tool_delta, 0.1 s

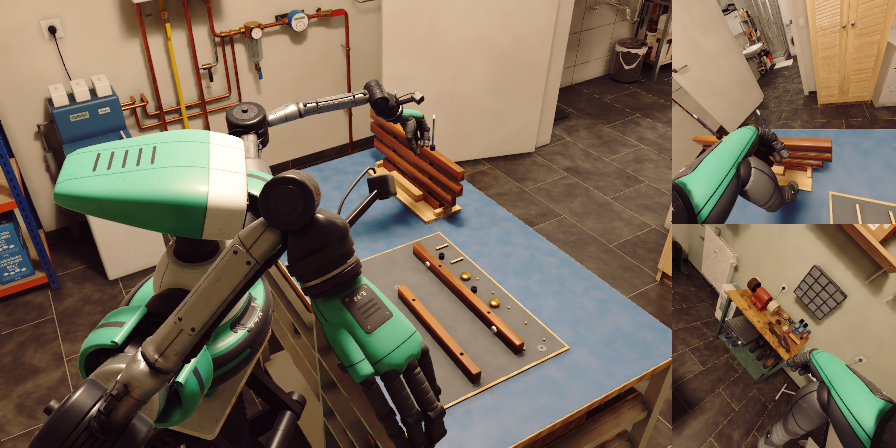R 29 502 404, 0 100 0, 70 0 -72, 96, tips 15 -12 123, 21 106 124, 4 106 125, -13 107 122, -28 104 102. L 191 827 1490, 27 95 -16, -52 1 -85, 35, tips 15 -23 124, 21 -72 125, 4 -74 125, -13 -73 122, -28 -75 109. Base. Camera 1096, -3 58 81, 100 5 0

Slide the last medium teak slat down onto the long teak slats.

R500500500 L511519508493498519496t500498500i500501500m500501500r500500500l500500500
